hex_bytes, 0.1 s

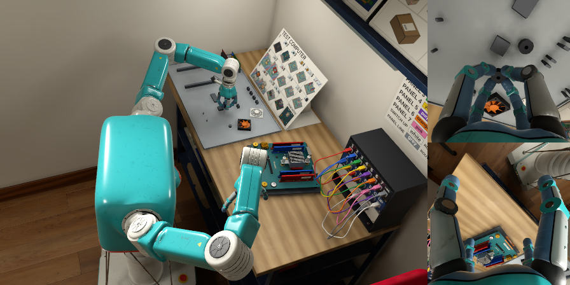R 161 1084 739, 0 100 -1, -35 1 94, 126, tips 0 -73 123, 72 0 123, 0 72 123, -72 0 123. L 128 1272 1410, 0 100 0, -9 0 100, 15, tips 0 14 122, 14 0 123, 0 -15 123, -14 0 123. Base. Camera 1326, 4 73 68, 100 -5 0

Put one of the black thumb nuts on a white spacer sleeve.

800800800800800800000800800800800800800800800800800800800800800800800800800FFA800800800800800800800800800800800800800800800
